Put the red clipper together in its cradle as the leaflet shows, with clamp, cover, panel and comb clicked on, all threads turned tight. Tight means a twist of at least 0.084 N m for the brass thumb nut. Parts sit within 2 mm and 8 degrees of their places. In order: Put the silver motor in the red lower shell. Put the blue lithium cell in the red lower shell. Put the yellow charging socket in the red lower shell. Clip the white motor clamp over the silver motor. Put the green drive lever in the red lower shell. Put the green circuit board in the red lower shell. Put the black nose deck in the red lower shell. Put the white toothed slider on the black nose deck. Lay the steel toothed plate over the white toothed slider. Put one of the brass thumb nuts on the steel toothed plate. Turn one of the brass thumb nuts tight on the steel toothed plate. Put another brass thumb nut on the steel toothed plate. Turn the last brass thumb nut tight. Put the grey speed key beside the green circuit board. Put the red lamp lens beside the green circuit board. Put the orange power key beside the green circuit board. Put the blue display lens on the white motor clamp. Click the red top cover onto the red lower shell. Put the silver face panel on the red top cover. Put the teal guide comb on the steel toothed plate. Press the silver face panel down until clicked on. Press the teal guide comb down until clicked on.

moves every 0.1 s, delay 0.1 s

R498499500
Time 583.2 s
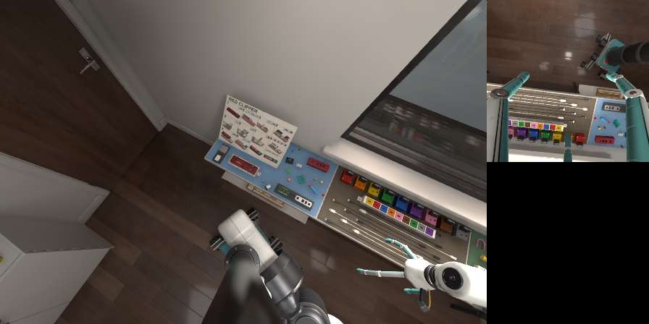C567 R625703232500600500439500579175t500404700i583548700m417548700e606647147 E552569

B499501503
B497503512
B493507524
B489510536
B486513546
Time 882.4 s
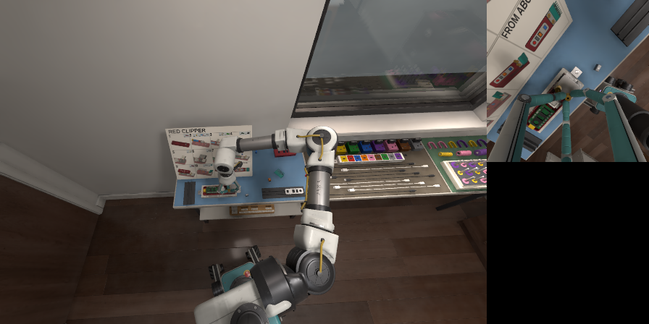C559 R477737350499600498525499403013t500489698i513505699m487503699e562636350 E478560

R499494500500457500500e502502500
R500494499500448500500e501501500
R500496499500445500500e501501500
R500499499500444500500m500501500
R499501499500444501500t500499500i500501500m500502500
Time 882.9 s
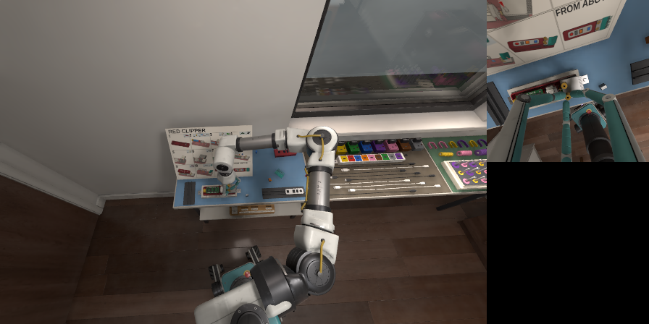C559 R477735350500600498583499444013t500488698i512505699m487503699e562637350 E478560

R500504498500445501500t500498500i500502500m500503500
R500504499501455500500t500502501i496500501m505501501
R500502499501472500500m504500501
Ri496498500m504499500
R499500499500496500500t500498500i495497500m500501500
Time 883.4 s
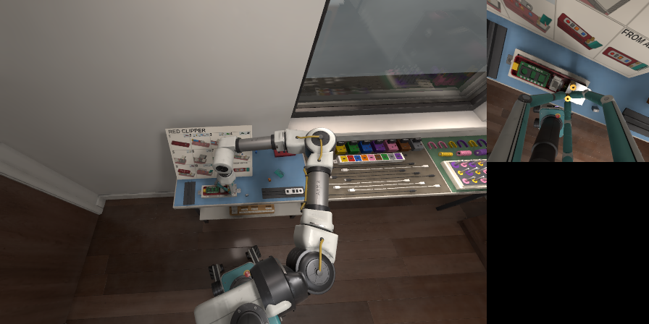C559 R477737350501600499600499498011t500489700i510506700m489505700e562639351 E478560

R500500499t500506498i492495497m509495497
Rt500513495i485491493m517491493
Ri485491493
Ri485491493
Rt500511496
R499500499
R499500499500507500500m516493493e500499500
R500500499500518500500
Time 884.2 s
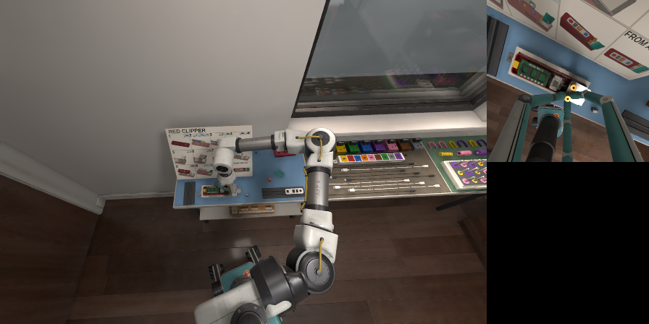C559 R477737350501600499600499498008t500490699i508505700m490504700e561639351 E478560

R500500499500529500500t500511496i484491492m518492493
R500500499500534500500t500513495i481490491m519490492
R500500498500536500500t500515495i479490491m521488491
R500500498500536500500t500513496i481493492m518488492e500498499
R500499499500537500500t500510497i483496494m514489494
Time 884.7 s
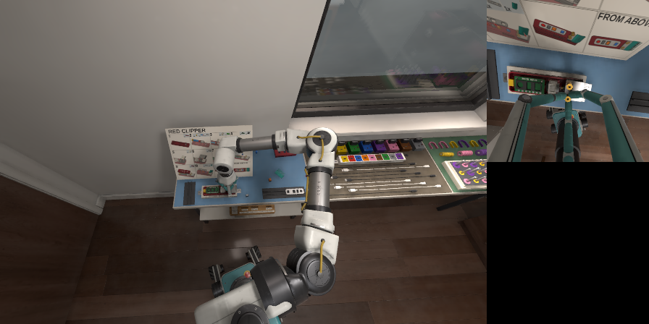C559 R477736349500600498590499456007t500491698i509502699m492507699e562637350 E478560

R500499499500537500500t500511496i480496493m515486493
R500500499500530500500t500510497i481499494m512486494
R500500499500518499500i481500494m511485494
Rt500511496i479501493m511483493
Rt500512495i477500492m513481492
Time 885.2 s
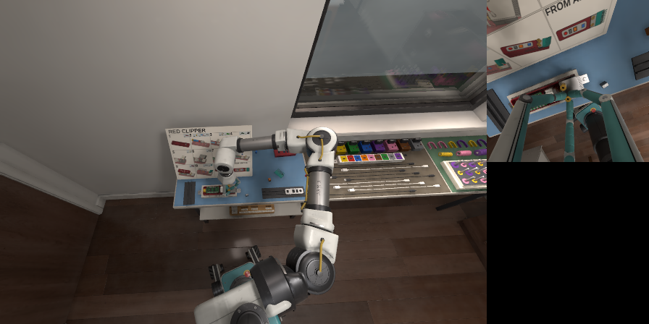C559 R477737350499600498564499423007t500491699i509501699m494508699e562638351 E478560

Rt501514495i475500491m515479491
R499499498500500500500t501515494i473500490m516478490
Ri474501491m515478490
Rt501511496i480500493m514486493
Rt500504499i493500498m504494498
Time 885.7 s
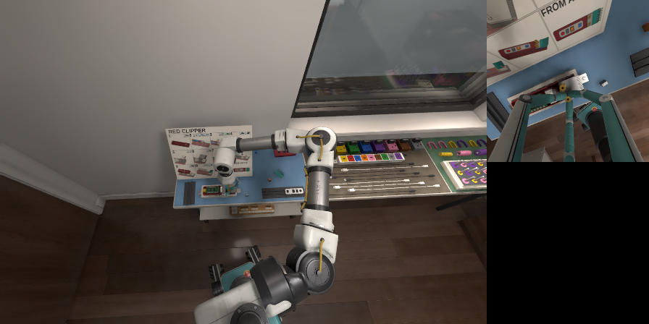C559 R477737350500600498563499422006t500491698i509501699m493508699e562638351 E478560

Rt500499500i501500500m499500500
Rt500498500m498500500
R500499499t500498500i501501500m498501500
Rt500498500i501502500m498501500
Rt500497500i502503500m497501500
Rt500498500
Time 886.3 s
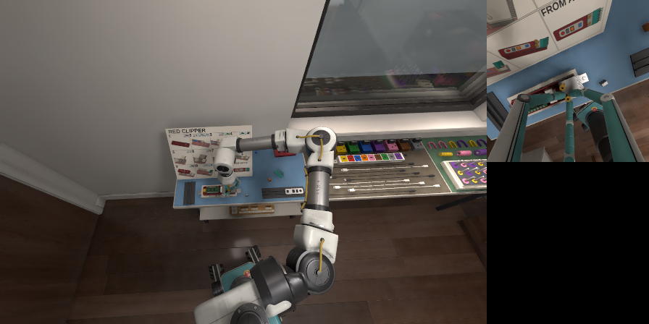C559 R477737350500600498563499422013t500488699i512502699m491510699e562638351 E478560

Ri502503500m497500500
Rt500499500i501503500m498499500
Rt500497501i502504500m496499500
R499498499
R499496499t500497501i501502500
R499493499
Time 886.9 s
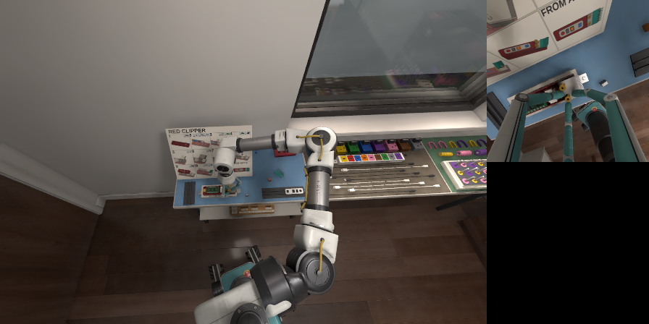C559 R477737350500600498563499422022t500483700i515508699m485509700e562638351 E478560

R500489499t500499500i500501500
R500485499
R500484499
R499487499
hold
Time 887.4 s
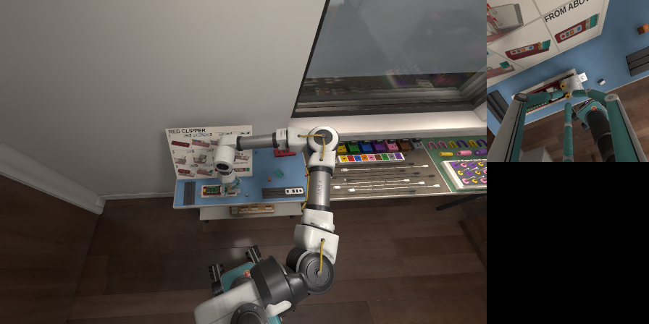C559 R477733350500600498563499422023t500482700i515509699m485509700e563636350 E478560

hold
hold
hold
R510497496500505500500t500503499i497499499m503498499
R522495494501513500500t500508498i491495497m509494497
R531495492501527500500t500503499i497498499m503498499e533495489
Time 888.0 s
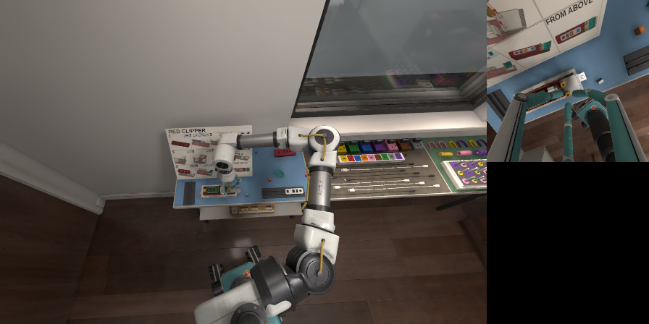C559 R479731350500600498561499421020t500484699i514508699m486509699e566635349 E478560

R534497491501539499500t500507498i491495497m509495497e534494488
R532500491501547499500t500496501i504502502m495502502e533497488
R531504492500549499500e530501488
R527507493500542499500
R523512493500532499500
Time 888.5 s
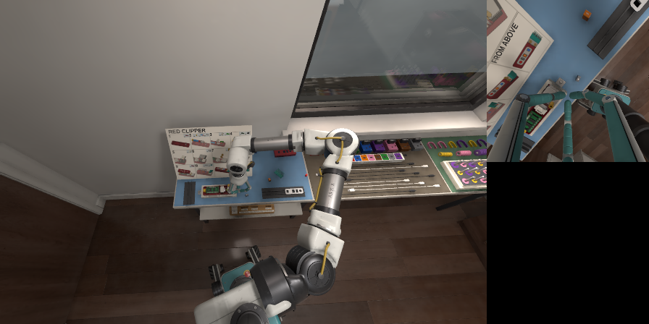C559 R491731347499600500512500401014t500486699i511506699m489506699e577633345 E478560

R515522495500519499500
R507530497
R502524498500503500500
R500513499
hold
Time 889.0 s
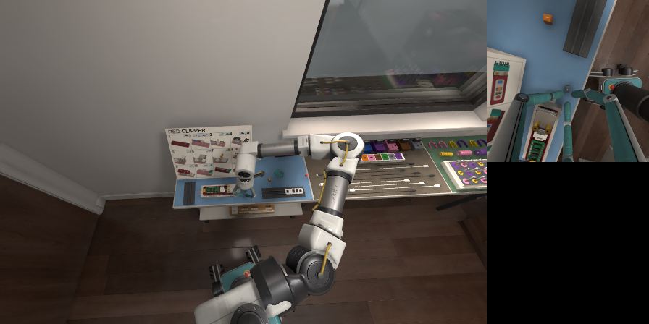C559 R498740346500600500483500401018t500484699i513507699m486507699e581637344 E478560

hold
hold
R500505499500503500500
R500511499501505500500
R500514499501505500500
